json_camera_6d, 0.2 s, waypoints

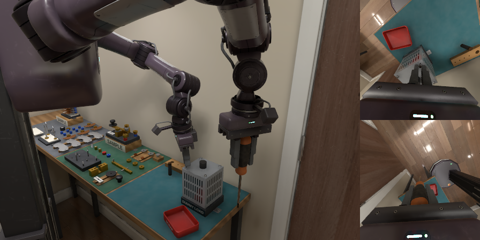R 148 96 623, 1 93 36, -94 13 -31, 29. L 25 146 927, 13 92 38, -17 -35 92, 7. Base. Camera 647, -1 -93 -36
{"right": {"position": [0.148, 0.096, 0.623], "rotation": [0.340, 0.335, -0.879, -0.940, 0.132, -0.313], "gripper": 0.029}, "left": {"position": [0.025, 0.146, 0.927], "rotation": [-0.976, 0.189, -0.112, -0.174, -0.351, 0.920], "gripper": 0.007}, "base": [0.000, 0.000, 0.000]}

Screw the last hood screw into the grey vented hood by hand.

{"right": {"position": [0.148, 0.096, 0.623], "rotation": [0.340, 0.334, -0.879, -0.941, 0.132, -0.313], "gripper": 0.000}, "left": {"position": [0.024, 0.149, 0.929], "rotation": [-0.976, 0.189, -0.113, -0.174, -0.352, 0.920], "gripper": 0.000}, "base": [0.000, 0.000, 0.000]}
